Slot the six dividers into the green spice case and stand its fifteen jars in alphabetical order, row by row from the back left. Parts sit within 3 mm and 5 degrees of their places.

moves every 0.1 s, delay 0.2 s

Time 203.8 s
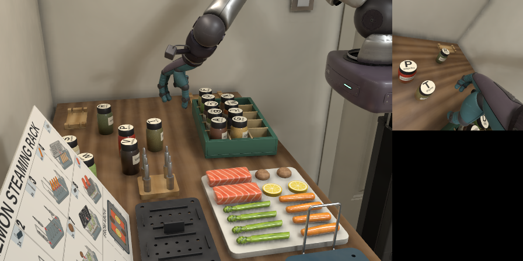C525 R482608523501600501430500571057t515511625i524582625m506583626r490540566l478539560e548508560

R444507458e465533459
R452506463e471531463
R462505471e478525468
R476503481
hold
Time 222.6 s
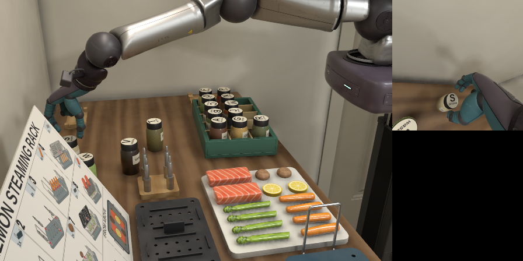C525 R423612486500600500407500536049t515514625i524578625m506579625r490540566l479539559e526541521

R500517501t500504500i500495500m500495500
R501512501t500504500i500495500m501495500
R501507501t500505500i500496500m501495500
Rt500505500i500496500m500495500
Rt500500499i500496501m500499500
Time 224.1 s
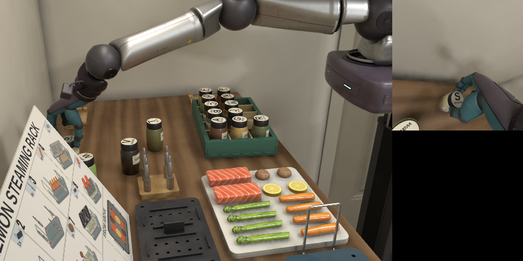C525 R422617486500600500407500536034t515521624i523570625m506570626r490540560l479540555e525544520

R528441510499501500500r500501498l500501498
R541445515500503500500
R553455519500504500500t500516496r500501498
R562467522500506500500e525451546
R567478524500507499500r500501499l500501499
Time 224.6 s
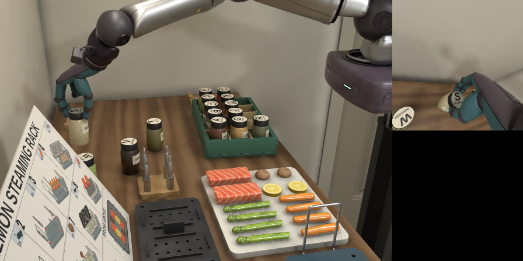C525 R433597490499600500407499538034t515521624i523570625m506570626r490541557l478540552e530525534

R570487525500507499500
R572493525500507499500
R573497525500507499500t500516497r499501499
R573499525500508499500
R572499525500508499500e534470525
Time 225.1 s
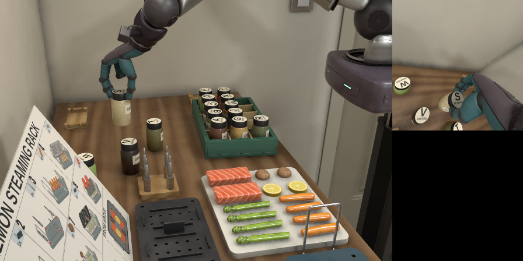C525 R460591499499600500411499546034t515521624i523569625m506570626r490542556l478541551e543507550

R572499524500508499500e535472523
R572499524500508499500e536473521
R572499524500508499500e537473518
R572499524500507499500e539473515
R572499524500507499500e541473513
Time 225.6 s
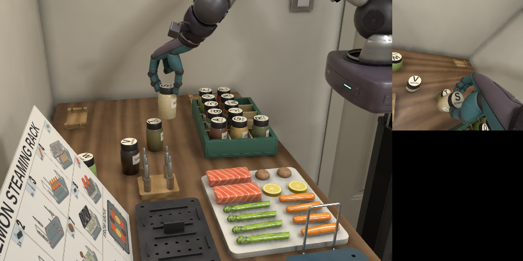C525 R488591508499600500417499556034t514521624i523569625m506570626r489542556l478541551e557495559

R572499524500507499500e543474510
R572499524500508499500e544474508
R572500524500508499500e546475506
R572499524500508500500e549475504
R572500524500508500500e552476501
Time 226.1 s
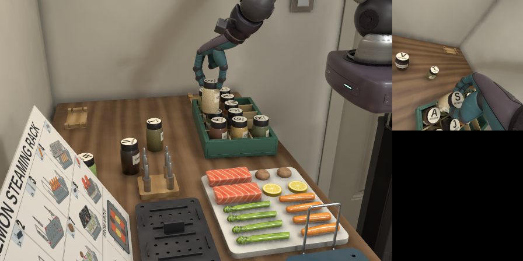C525 R516590518499600500423500564034t514521624i523569625m506570626r489542556l478541551e574484563

R566499522500507499500e550479499
R556500519500506499500
R540500514
R524500508
hold
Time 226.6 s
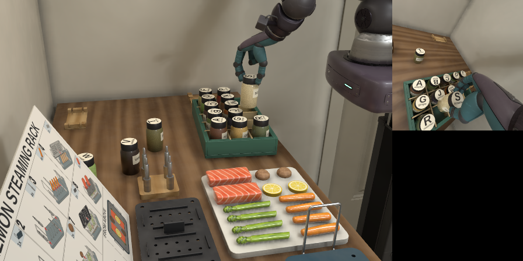C525 R540590526499600500429500570034t514521624i523569625m506570626r489542556l478541551e593476563

hold
hold
hold
R499510500501500499500
R498522500
R498538499502500498500e439528507
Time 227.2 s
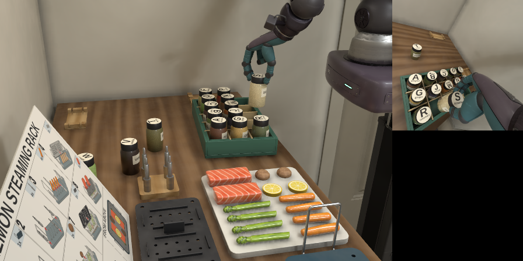C525 R543590527500600500429500571034t514521624i523569625m506570626r489542556l478541551e594476563

R498549499e426543511
R500552499e426550511
R501548500e437549508
R502536500e455540503
R502525500e470528502
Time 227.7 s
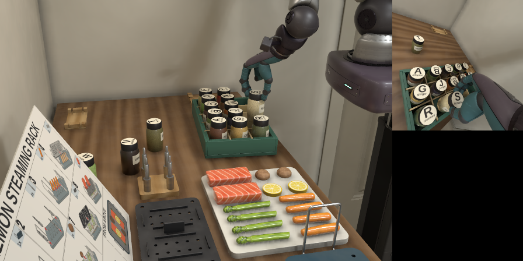C525 R542606527502600501430501571034t514521624i523569625m506570626r489542556l478541551e569491566

Re485516501
hold
hold
R501500500
hold
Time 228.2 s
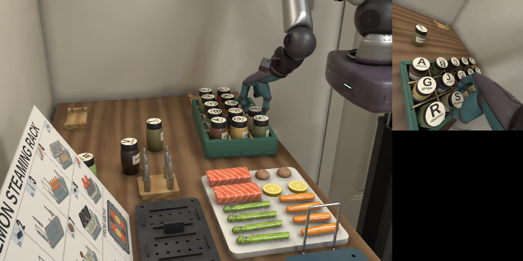C525 R542615527502600502430500571034t514521624i523569625m506570626r489542556l478541551e562498567

hold
R501500500t501512498i499494499m500493498
Rt500504499i500498499m500498499
R501498500t500499500i500501500m500501500
R501494500t500497500i500503500m500503500
R500483500t500495500i500505500m500505500
R496473499t501490500i500512500m500512500r500500503l500499501
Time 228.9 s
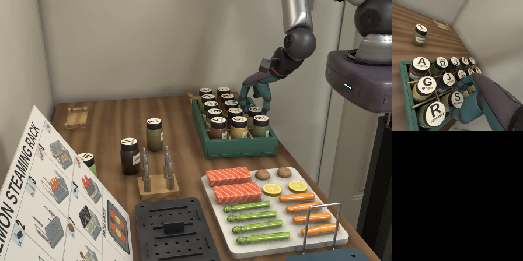C525 R542614527502600502430500571038t514519624i523571625m506572626r489542556l478541551e562498567

R481470496t501493500i500510500m500509500r500499504l501498505e527471492
R463473492r500498507l500499504e516481492
R446483489r500500504l500499503e498497494
R437493488r500501503l500500502e483509494
R434501487499500501500t500501500r500500502e472518494
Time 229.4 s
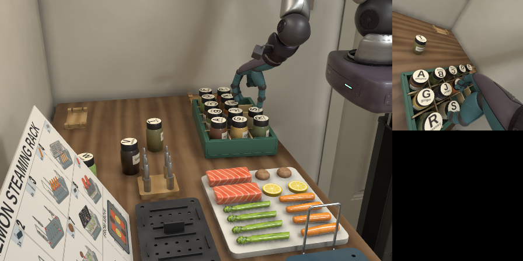C525 R532605525502600502430500571057t515511624i523582625m506583626r490541562l478540555e569489564

R433506488t500501500r500500502l501500502e467523493
R433508488e466526492
R433509488r500500501l501500502e466527490
R433509487r500499501e467528488
R433508487499500502500e468528486
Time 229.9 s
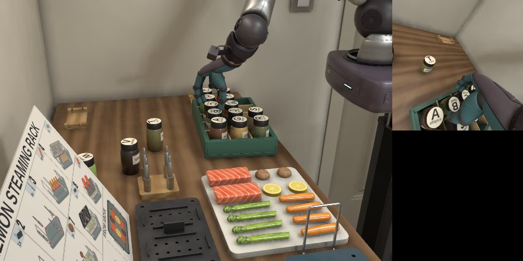C525 R506607520502600501430500571056t515511624i523582625m506583626r490542565l478539558e557498562

R433509487r500499501e469529485
R436508488e470529482
R445508490e475526484
R456506492
R472503495
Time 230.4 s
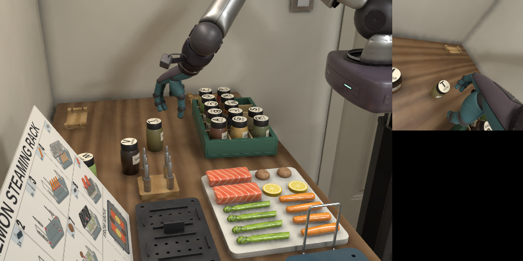C525 R479610515501600500430500571056t515511624i523582625m506583626r490540566l479540559e545509556

hold
hold
hold
hold
R501507501t500505500i500495500m501494499
R501514501
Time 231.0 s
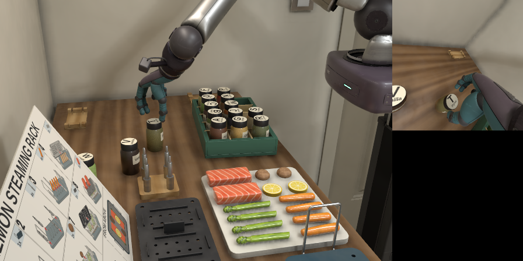C525 R472611514500600500430500571056t515511624i523582625m506583626r490540566l479540559e542512553

R501519501t500505500i500495500m500495500
R501518500t500504500i500495500m500495500
R501512500t500504500i500495500m500495500
R501507500t500504500i500495500m500495500
R501503500t500504500i500495500m500495500
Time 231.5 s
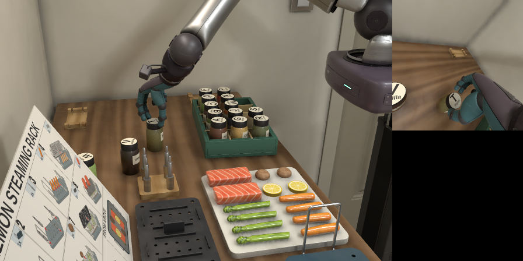C525 R472617514500600500430500571043t515517624i523575625m506575625r490540566l479540559e540515553

Rt500499500i500495500m500495500
Rt500499500i500495500m500501500
Rt500506499i500499500m500498499
Rt501514497i500498499m500496498r500500497l500500498
Rt501514498
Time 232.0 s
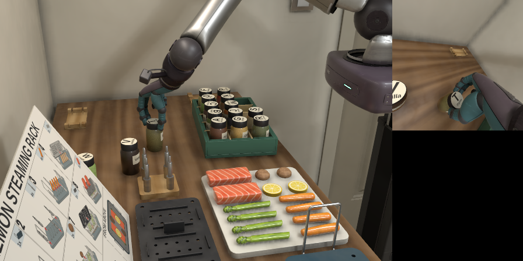C525 R472618514500600500430500571037t515517625i524569626m506571625r490540566l479540559e539516552

R501497501t501511498i499496499m500495499r500500497l501500497
R502486501i499494499m499494499r500500497
R504472502l501501498
R509455503t500511498m500493498r500500497l500500498e518473509
R516444506
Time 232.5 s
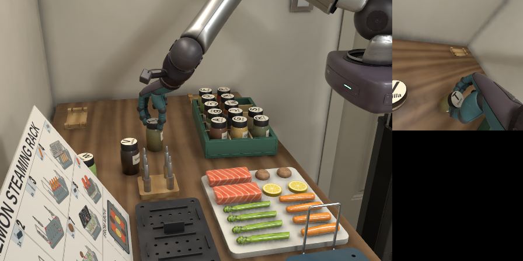C525 R472617514500600500430500571035t515521624i524570625m506571625r490540562l479540556e541514553

R527442511t500513498r500501497l500500498
R538445515t501514498i499493499m500492498l500501498
R549456519t501516497m499492497r500501498l500501498
R557467523i499493498r500501498l500501498e551461519
R563479525e553466519
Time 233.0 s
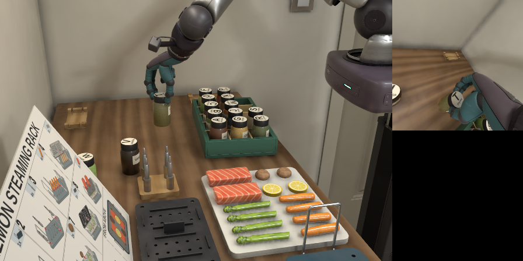C525 R481596518500600500430500571034t515521624i524570625m507571625r490541558l478541553e554498558

R565488526r500501499l500501499
R567495527
R567499527
R568501527e556475507
R568502526r499501499e558476504
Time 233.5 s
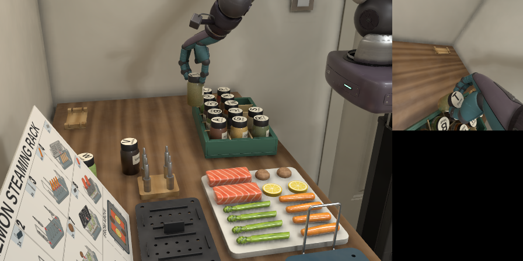C525 R505589527499600500429499571034t515521624i523570625m506570625r490542556l478542551e576485564

R567502526e561477500
R565502526e564478495
R557501522e558482492
R546501517
R530501511
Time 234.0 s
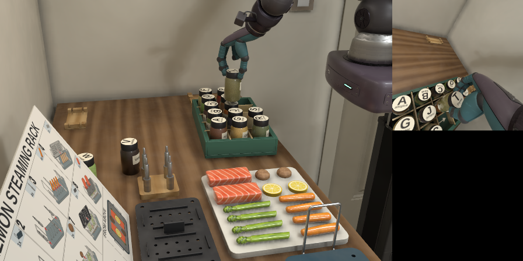C525 R531590538499600500429499571034t515521624i523570625m506570625r489543556l478542551e600476564

hold
hold
hold
hold
hold
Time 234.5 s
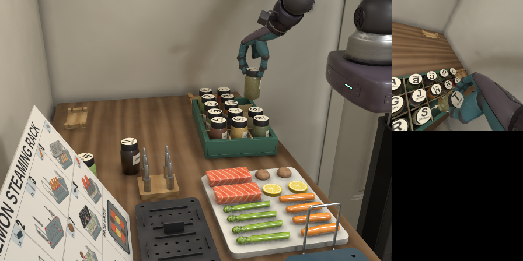C525 R541590542500600500430500571034t515521624i523570625m506570625r489543556l478542551e608474563

R499510500
R499522500500500499500
R498539500e449532533
R499549500e438547541
R499552500500500499500e438554540
R501548500e446553532
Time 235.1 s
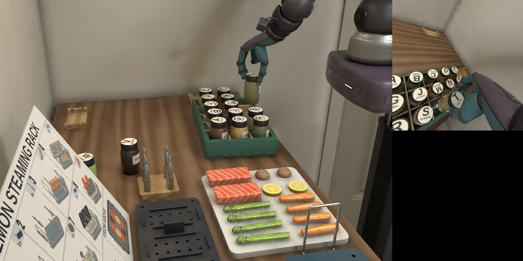C525 R540598542501600500430501571034t515521624i523570625m506570625r489543556l478542551e595482571

R501537499
R502526499
hold
hold
hold
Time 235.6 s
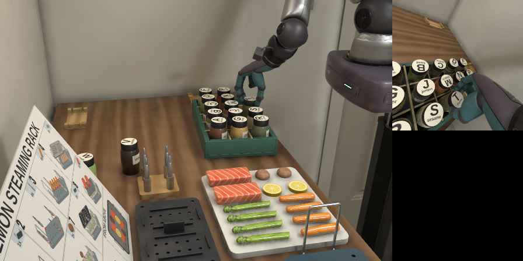C525 R540614542502600500430501571034t515521624i523570625m506570625r489543556l478542551e579497580

hold
hold
R500501500t500508499i500496500m500496499
Rt499500500i500499500m500499500
R501499500t500498500i500502500m500502500
R501494499t500496500i500505500m500504500
